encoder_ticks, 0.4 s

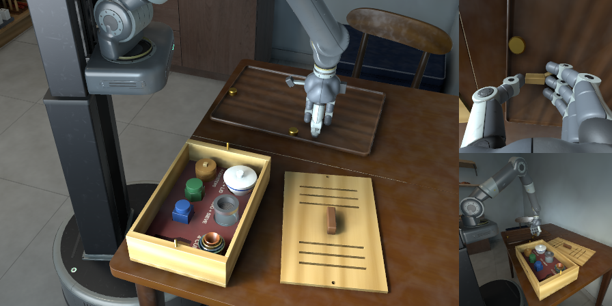R joints 21 46 24 106 -38 40 -68, 592 -8 34, 0 3 -100, 20 98 3, 40, tips 0 -32 176, 30 28 178, 0 31 178, -30 28 178. Torso joints 731. Base. Camera 357 -1231 936, -1 77 -64, 100 2 1
2285,2566,2321,3251,1613,2503,1269,40,0,-32,176,30,28,178,0,31,178,-30,28,178,731,0,0,2048

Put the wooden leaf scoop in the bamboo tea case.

2294,2544,2331,3257,1620,2520,1260,21,0,-24,174,30,25,177,0,25,176,-30,24,177,731,0,0,2048
